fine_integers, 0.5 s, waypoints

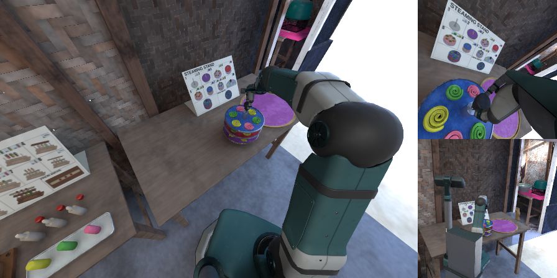R 629 257 240, 0 0 -100, 92 39 0, 21, tips 16 21 124, 16 69 125, 6 45 63. Base. Head 24 53. Camera 8 203 709, 55 25 -80, 41 -91 0
62930,25673,23989,17354,26181,-8,2106,1595,2105,12447,1583,6935,12545,628,4486,6293,0,0,0,4224,9214

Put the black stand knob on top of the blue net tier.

62989,25597,22665,17350,26192,-2,575,1635,3391,12224,1687,5718,12268,630,4490,6286,-22,0,-3,4219,9208
